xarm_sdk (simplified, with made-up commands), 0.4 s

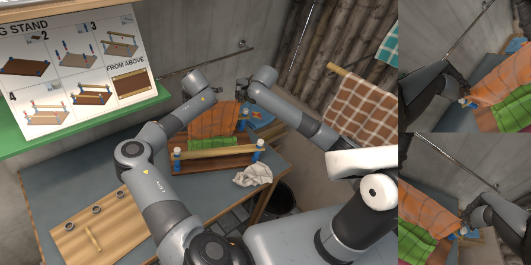R 738 -140 1050, 8 -1 -100, 100 -4 8, 0, tips 15 47 123, 24 54 126, 6 54 127, -13 48 121. L 751 64 1050, 7 -1 -100, -99 11 -7, 0, tips 16 -40 124, 24 -51 125, 6 -49 125, -13 -48 121. Base. Camera -51 303 1730, 66 -23 -71, -27 -96 7
right.set_servo_cartesian([737.7, -139.5, 1050.4, 175.3, 0.2, 87.9])
right.set_gripper_position(0)
right.move_thumb(15.2, 47.1, 123.4)
right.move_index(24.1, 54.1, 125.6)
right.move_middle(5.6, 53.5, 126.7)
right.move_ring(-12.6, 47.8, 121.3)
left.set_servo_cartesian([751.3, 63.9, 1049.8, -175.7, -0.3, -96.2])
left.set_gripper_position(0)
left.move_thumb(16.1, -40.2, 123.8)
left.move_index(23.8, -51.3, 125.2)
left.move_middle(5.6, -49.3, 125.3)
left.move_ring(-12.6, -47.8, 121.1)
base.move(0.0, 0.0, 0.0)

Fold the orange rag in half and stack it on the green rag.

right.set_servo_cartesian([717.6, -139.1, 1044.3, 174.0, 0.1, 88.3])
right.move_thumb(21.4, 76.8, 108.3)
right.move_index(22.9, 33.7, 116.2)
right.move_middle(5.6, 39.8, 119.3)
right.move_ring(-12.2, 48.6, 121.3)
left.set_servo_cartesian([731.2, 66.4, 1043.5, -174.4, -0.1, -96.7])
left.move_thumb(20.5, -71.0, 108.5)
left.move_index(21.8, -31.4, 116.2)
left.move_middle(5.6, -38.6, 119.3)
left.move_ring(-13.2, -48.5, 121.1)
